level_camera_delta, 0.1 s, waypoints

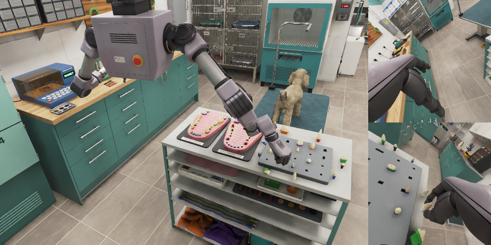R 438 847 965, 1 100 0, 69 -1 -72, 3, tips 13 32 124, 21 56 125, 5 43 70, -11 40 62, -27 38 56. L -417 625 1665, 0 100 0, -36 0 -93, 96, tips 15 12 123, 26 -105 124, 5 -106 125, -16 -106 122, -40 -102 103. Base. Camera 922, -3 52 85, 100 5 0

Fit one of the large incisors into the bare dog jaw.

R438492572500428499497t505517495i499484493m500500495r500501495l500501497 L500500500500500500500
